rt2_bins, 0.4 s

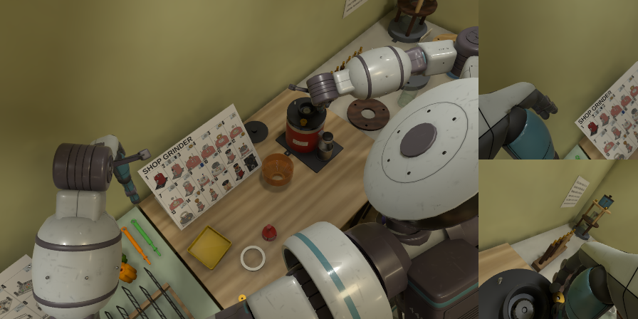R 648 -227 211, 3 -3 -100, 55 -84 4, 11, tips 17 44 152, 34 76 153, 7 74 154. L 517 480 509, 0 0 -100, -100 0 0, 119, tips 21 14 152, 30 -130 154, 6 -130 154. Base. Camera -4 361 1208, 51 -18 -85, -45 -89 -9

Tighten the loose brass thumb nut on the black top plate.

0 128 128 128 128 128 128 228 117 98 142 130 140 132 128 142 135 128 128 128 128 128 128 0 128 128 128 128 128 128 128 128 128 128 128 128
